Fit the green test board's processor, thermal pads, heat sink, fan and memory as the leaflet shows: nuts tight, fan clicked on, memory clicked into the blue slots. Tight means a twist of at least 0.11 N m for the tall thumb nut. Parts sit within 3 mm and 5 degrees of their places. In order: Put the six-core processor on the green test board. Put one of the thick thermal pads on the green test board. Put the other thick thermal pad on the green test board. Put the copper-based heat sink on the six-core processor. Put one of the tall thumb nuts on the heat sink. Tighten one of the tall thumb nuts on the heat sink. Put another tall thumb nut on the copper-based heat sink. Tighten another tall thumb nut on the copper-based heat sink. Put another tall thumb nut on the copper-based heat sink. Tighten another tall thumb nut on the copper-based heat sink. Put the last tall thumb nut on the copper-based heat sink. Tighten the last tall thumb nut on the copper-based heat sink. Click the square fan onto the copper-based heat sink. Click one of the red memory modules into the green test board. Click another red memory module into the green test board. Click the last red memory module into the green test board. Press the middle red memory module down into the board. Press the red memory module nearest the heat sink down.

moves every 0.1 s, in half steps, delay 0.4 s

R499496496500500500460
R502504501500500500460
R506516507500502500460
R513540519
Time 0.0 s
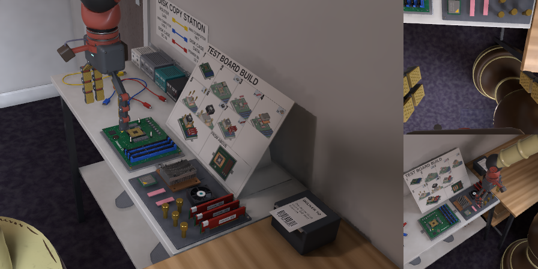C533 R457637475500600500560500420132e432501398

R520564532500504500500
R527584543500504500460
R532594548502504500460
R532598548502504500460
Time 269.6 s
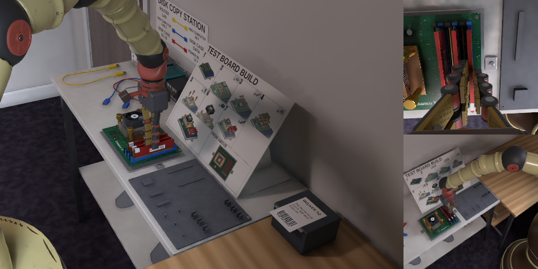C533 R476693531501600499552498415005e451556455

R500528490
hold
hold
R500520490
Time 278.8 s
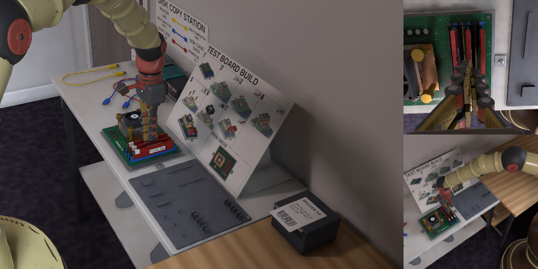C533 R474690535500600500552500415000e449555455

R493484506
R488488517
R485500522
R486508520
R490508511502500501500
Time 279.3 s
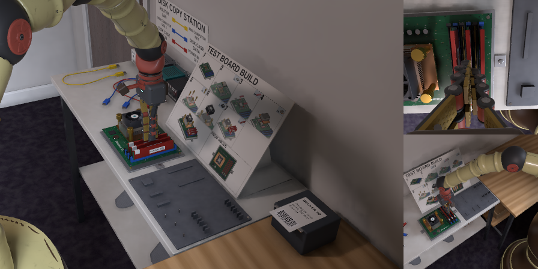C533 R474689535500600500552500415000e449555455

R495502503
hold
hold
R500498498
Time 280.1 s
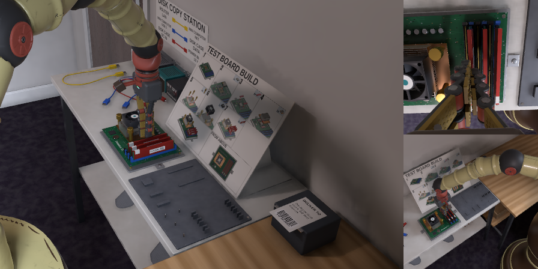C533 R471690540499600501552501415000e448558457

R500504498
R499504496
hold
R500496498
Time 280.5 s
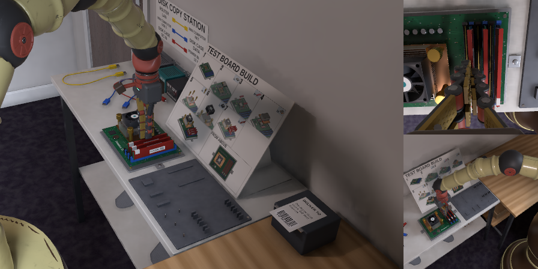C533 R471692540499600501552501415000e448559458

hold
hold
hold
hold
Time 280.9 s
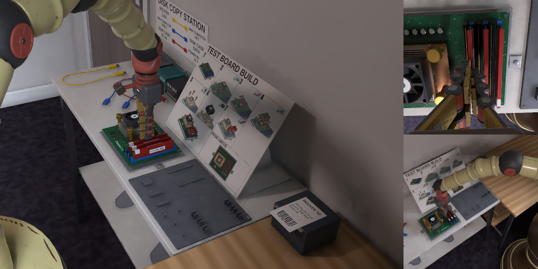C533 R471692540499600501552501415000e448560458

hold
R499498496
R499502496
R501502494
R502502491
hold
R502502491
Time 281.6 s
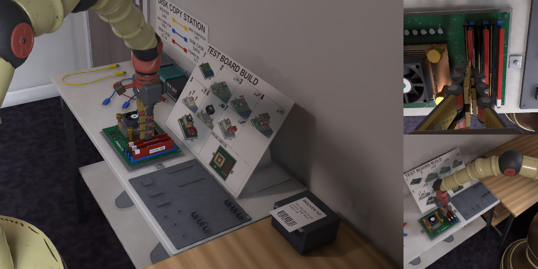C533 R471692541499600501552501415000e448560458

R502502491
R502500491
R501490494
R499480494
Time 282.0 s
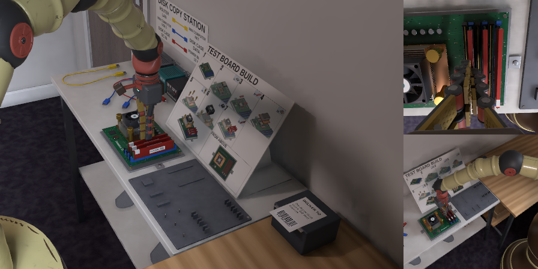C533 R471692540499600501552501415000e448559458

R499480496
hold
R500494498
hold
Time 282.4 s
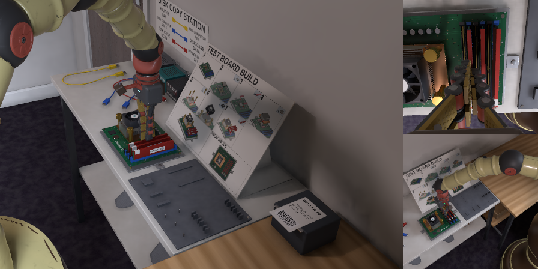C533 R471691539499600501552501415000e448559457

hold
hold
R499482496
R499468494
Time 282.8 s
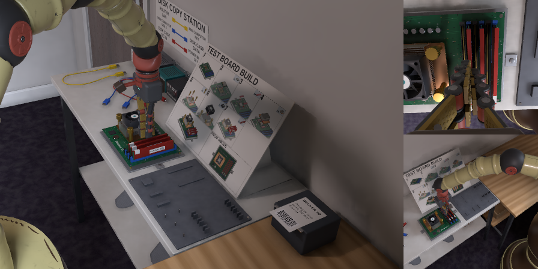C533 R471690539499600501552501415000e448557457

R497442488500500498500
R494424477498498499540
R487412464500498500540
R482414451500500500540
R481426449498500500540
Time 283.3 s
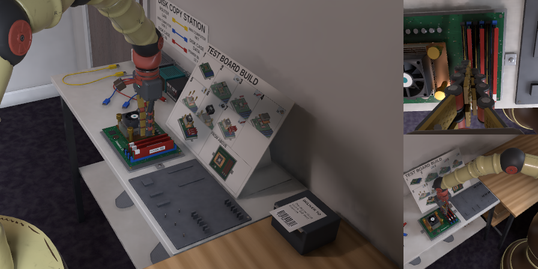C533 R471687539499600501552501415000e448556456

R485438456496500501540
R490458469496500501540
R493472481498500500540
R495486489498500500536
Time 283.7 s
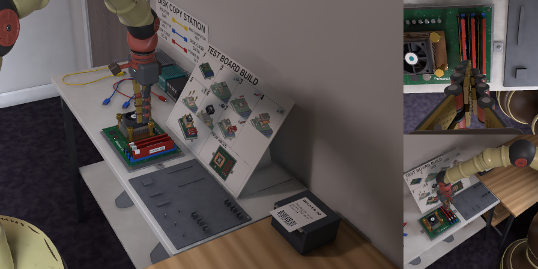C533 R469672533500600501553501415001e445542449

hold
hold
hold
hold
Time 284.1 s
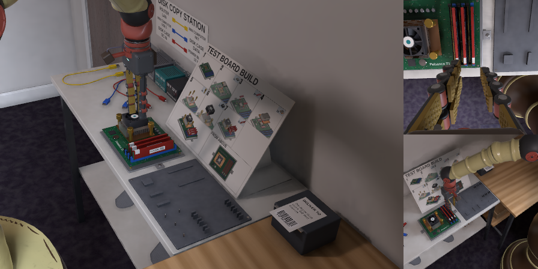C533 R467663527500600500553500415033e443534443

hold
hold
hold
hold
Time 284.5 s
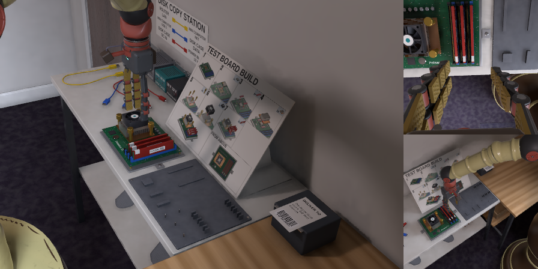C533 R467663527500600499553499415060e443534443

hold
hold
hold
hold
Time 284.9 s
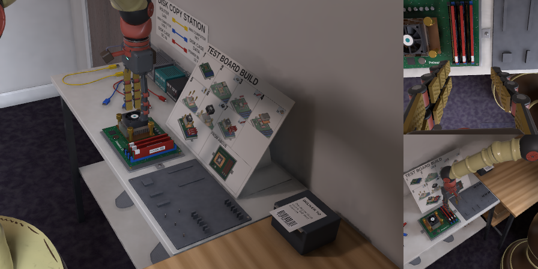C533 R467663527500600499553499415060e443534443

hold
hold
hold
hold
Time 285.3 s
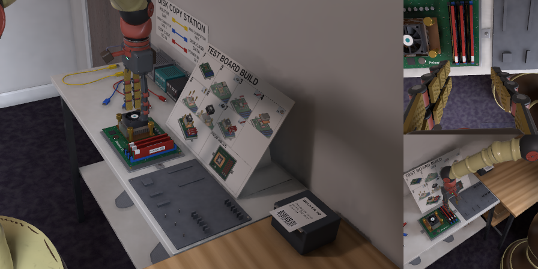C533 R467663527500600499553499415060e443534443

done
